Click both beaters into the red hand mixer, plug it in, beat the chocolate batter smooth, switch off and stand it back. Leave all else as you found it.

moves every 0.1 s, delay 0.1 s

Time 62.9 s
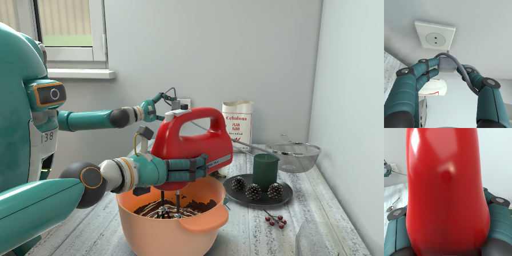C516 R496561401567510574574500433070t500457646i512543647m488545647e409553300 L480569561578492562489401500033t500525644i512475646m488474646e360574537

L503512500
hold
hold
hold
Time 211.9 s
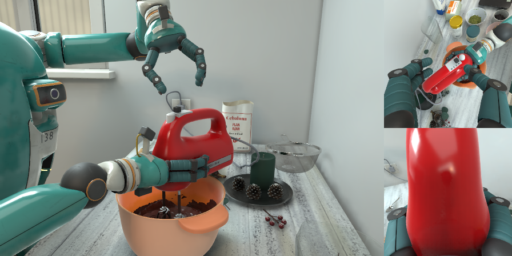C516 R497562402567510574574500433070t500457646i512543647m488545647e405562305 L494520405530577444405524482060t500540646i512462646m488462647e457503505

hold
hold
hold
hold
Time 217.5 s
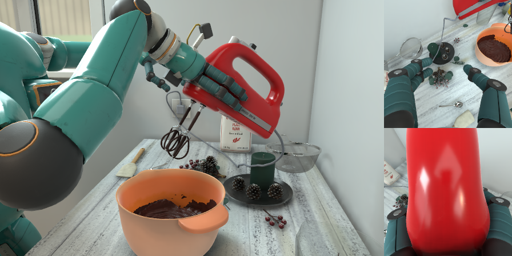C516 R519529402572565524531501405070t500457646i512543647m488545647e460531326 L487530471566568468443516419060t500539646i512462646m488462647e421512555

R512499487498515508500 L492506524498488506500
R511501486498516508500e509486510 L495504515499492504500
R511504485498516509500e508481506
R510505485499515509500e506479503
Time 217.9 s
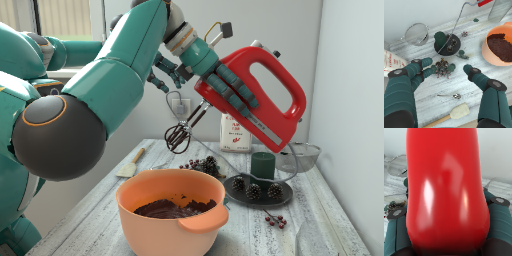C516 R524530396567574508511501401070t500457646i512543647m488545647e465524330 L485531476565571473451512414060t500539646i512462646m488462647e417510558

R509508484499514510500e505481502 L499500499
R509510486500512512500e504483502
R509514488501510514500e504485503
R509518490501508515500e504485503
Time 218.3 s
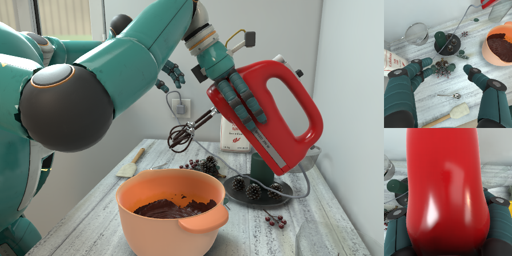C516 R528538389549587496491501400070t500457646i512543647m488545647e466518331 L485531476565571473451512414060t500539646i512462646m488462647e417510557

R508519493501505514500e504490505
R504512497501503509500e503496504
Re501498502
hold
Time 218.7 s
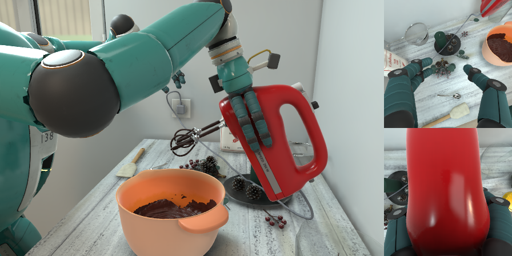C516 R530544388538592495487500401070t500457646i512543647m488545647e468515333 L485531476565571473451512414060t500539646i512462646m488462647e417510557

hold
hold
hold
hold
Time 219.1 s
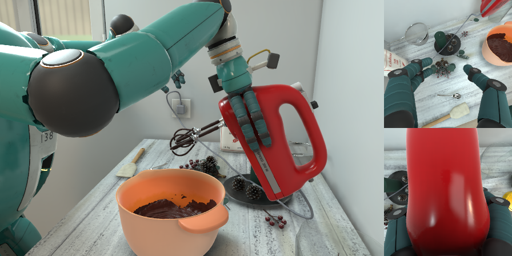C516 R530544388538592495487500401070t500457646i512543647m488545647e468515333 L485531476565571473451512414060t500539646i512462646m488462647e417510557

R502509500500500507500
R505523499501500515500
R505530500502500517500
R504529500502500517500
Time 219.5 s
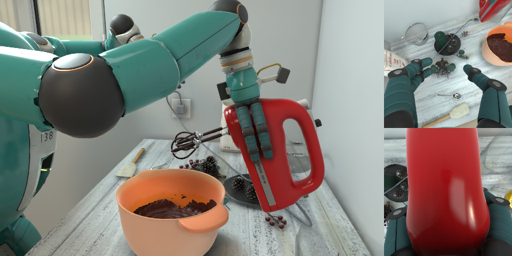C516 R531553388521598497487500401070t500457646i512543647m488545647e470518338 L485531476565571473451512414060t500539646i512462646m488462647e417510557

R501526501502500516500
R500524501502500514500
R499522501502500513500
R499522500501500513500
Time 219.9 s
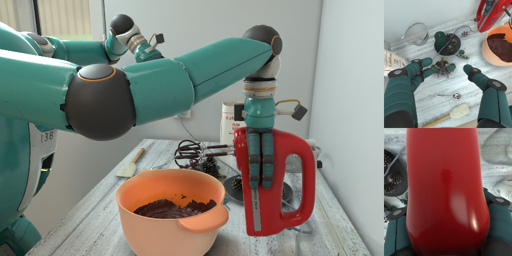C516 R531565388498600500488500401070t500457646i512543647m488545647e472520346 L485531476565571473451512414060t500539646i512462646m488462647e417510557

R499519501501500508500
R499515501
R499509500
R500505500
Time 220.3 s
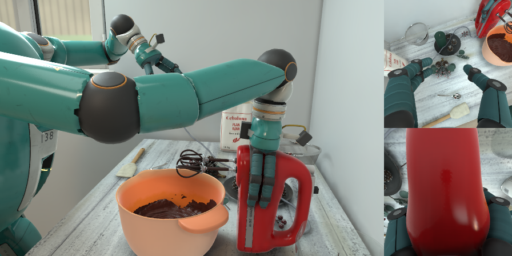C516 R531573388491600501488500401070t500457646i512543647m488545647e472523349 L485531476565571473451512414060t500539646i512462646m488462647e417510557

R500502500
R500501500
hold
hold
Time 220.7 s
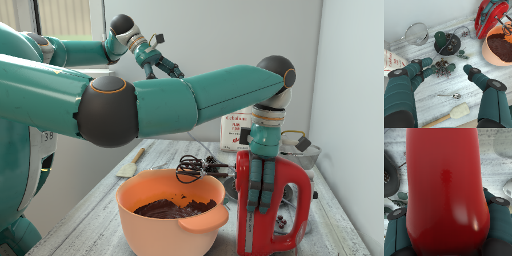C516 R531575388491600501488500401071t500456646i512543647m488546647e472524349 L485531476565571473451512414060t500539646i512462646m488462647e417510557

R500500500t500533492i500474495m500474496
R500499499t500512499i500491499m500491500
Rt500499500i500501500m500501500
Rt500498500i500502500m500502500
Rt500497500i500503500m500503500
Rt500497500i500504500m500504500
Rt500487500i500513500m500512500
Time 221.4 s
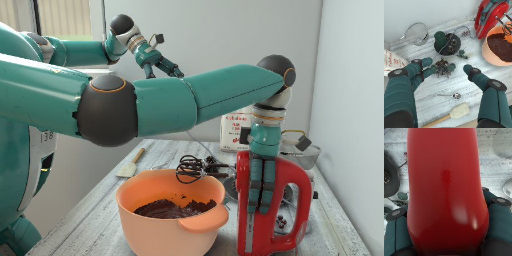C516 R531575388491600501488500401079t500452646i512546647m488550647e472524349 L485531476565571473451512414060t500539646i512462646m488462647e417510557

Rt500476499i500524499m500522499
Rt500476498i500524498m500523498
Rt500481496i500518497m500518497
Ri500510498
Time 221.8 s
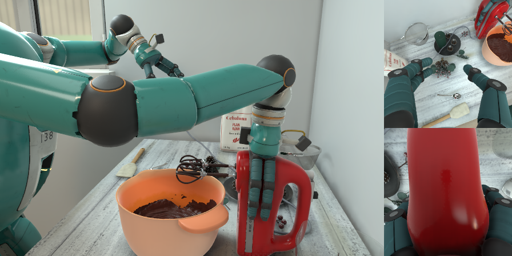C516 R531575388491600501488500401126t500426644i512572646m488574645e472524349 L485531476565571473451512414060t500539646i512462646m488462647e417510557

R500499500t500496498i500504498m500498500
R500492500t500507501i500498500m500493502
R500483500t500508503i500492502m500491502
R500472500t500507503i500494502m500496501
